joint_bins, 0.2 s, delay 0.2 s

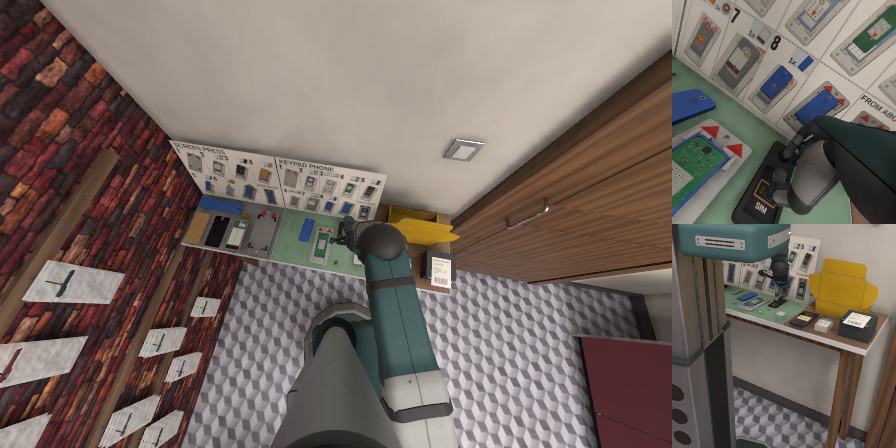R joints -93 83 85 -26 19, 8 575 11, -20 4 -98, 22 98 0, 9, tips 18 30 106, 18 64 107, 6 43 74. Torso joints 882. Base. Head 85 69. Camera -55 229 988, 3 36 -93, 100 -8 0

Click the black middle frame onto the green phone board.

128 131 125 128 128 24 128 128 128 128 128 128 128 128 128 128 128 128 128 128 128
